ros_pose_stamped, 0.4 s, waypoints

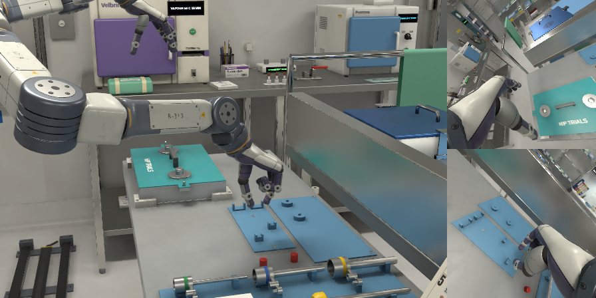R 546 -480 94, 0 0 -100, 100 -8 0, 12, tips 16 27 124, 16 64 125, 6 43 74, -10 40 66, -21 39 60. L 520 32 358, 0 0 -100, -100 0 0, 96, tips 15 12 123, 21 -106 124, 4 -106 125, -13 -107 122, -28 -104 102. Base. Camera -17 -1381 526, 45 85 -29, 88 -47 -1
right_pose: {position: {x: 0.5463, y: -0.4798, z: 0.0938}, orientation: {x: -0.733, y: -0.680, z: 0.002, w: 0.000}}
right_gripper: {position: 0.0116}
right_thumb: {thumb_x: 0.0155, thumb_y: 0.0270, thumb_z: 0.1239}
right_index: {index_x: 0.0158, index_y: 0.0639, index_z: 0.1249}
right_middle: {middle_x: 0.0063, middle_y: 0.0433, middle_z: 0.0740}
right_ring: {ring_x: -0.0101, ring_y: 0.0400, ring_z: 0.0656}
right_little: {little_x: -0.0211, little_y: 0.0391, little_z: 0.0595}
left_pose: {position: {x: 0.5198, y: 0.0315, z: 0.3581}, orientation: {x: 0.708, y: -0.707, z: 0.001, w: 0.001}}
left_gripper: {position: 0.0960}
left_thumb: {thumb_x: 0.0151, thumb_y: 0.0120, thumb_z: 0.1231}
left_index: {index_x: 0.0211, index_y: -0.1056, index_z: 0.1242}
left_middle: {middle_x: 0.0040, middle_y: -0.1062, middle_z: 0.1253}
left_ring: {ring_x: -0.0125, ring_y: -0.1069, ring_z: 0.1215}
left_little: {little_x: -0.0281, little_y: -0.1044, little_z: 0.1022}
base: {forward: 0.0000, left: 0.0000, turn_left: 0.000}

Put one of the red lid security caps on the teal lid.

right_pose: {position: {x: 0.5557, y: -0.5703, z: 0.0737}, orientation: {x: -0.710, y: -0.704, z: 0.000, w: -0.002}}
right_gripper: {position: 0.0144}
right_thumb: {thumb_x: 0.0151, thumb_y: 0.0262, thumb_z: 0.1243}
right_index: {index_x: 0.0152, index_y: 0.0676, index_z: 0.1255}
right_middle: {middle_x: 0.0062, middle_y: 0.0432, middle_z: 0.0735}
right_ring: {ring_x: -0.0101, ring_y: 0.0400, ring_z: 0.0665}
right_little: {little_x: -0.0207, little_y: 0.0393, little_z: 0.0593}
left_pose: {position: {x: 0.5203, y: 0.0315, z: 0.3578}, orientation: {x: 0.708, y: -0.707, z: 0.001, w: 0.001}}
base: {forward: 0.0000, left: 0.0002, turn_left: 0.000}
